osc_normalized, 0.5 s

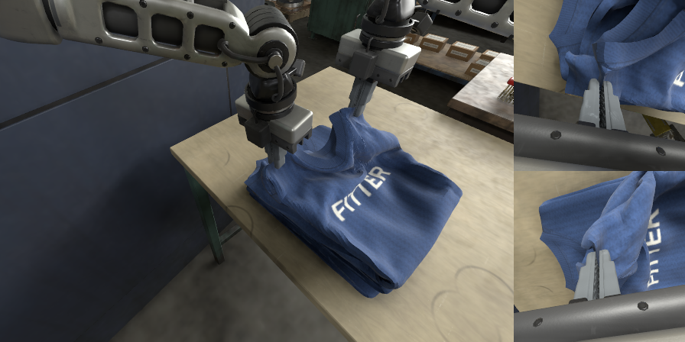R 515 -190 987, 0 0 -100, -74 -67 0, 3. L 426 -35 938, 8 -12 -99, -68 -73 3, 3. Base. Head 0 49. Camera 118 0 1256, 66 0 -75, 0 -100 0

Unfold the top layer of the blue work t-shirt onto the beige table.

[0.168, 0.146, -0.254, -0.039, 0.019, 0.011, 0.99, 0.081, 0.129, -0.168, 0.025, 0.089, 0.018, 0.96, 0.000, 0.000, 0.000, 0.000, 0.000]
